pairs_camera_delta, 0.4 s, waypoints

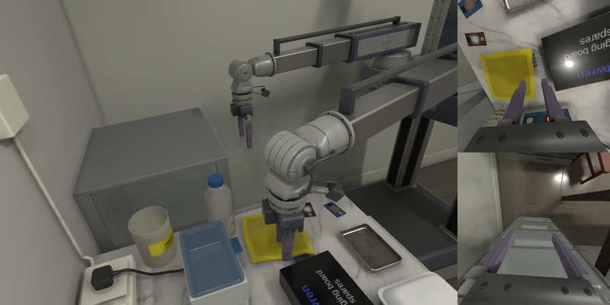R 60 -49 967, 10 85 52, 25 48 -84, 80. L 112 191 561, 9 78 62, 12 61 -79, 32. Camera 1267, -9 -85 -52

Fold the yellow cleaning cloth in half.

R: position x=+0 y=+1 z=+0 | L: position x=-1 y=-4 z=+7
